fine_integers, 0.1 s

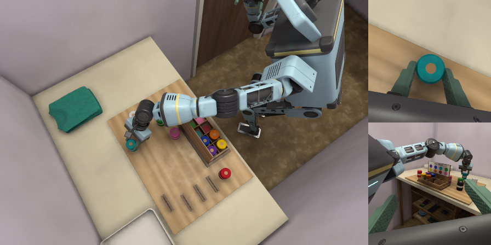R 372 -61 243, -12 99 2, 95 11 28, 110. L 632 724 79, 21 52 -83, 93 -38 0, 44. Base. Camera 336 867 1051, 11 -31 -94, -93 -38 1
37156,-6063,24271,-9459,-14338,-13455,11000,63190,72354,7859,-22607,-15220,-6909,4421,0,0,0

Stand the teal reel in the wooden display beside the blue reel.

37138,-6100,24291,-9456,-14338,-13458,11000,63006,71741,10259,-22617,-15219,-6915,3440,-5,2,0
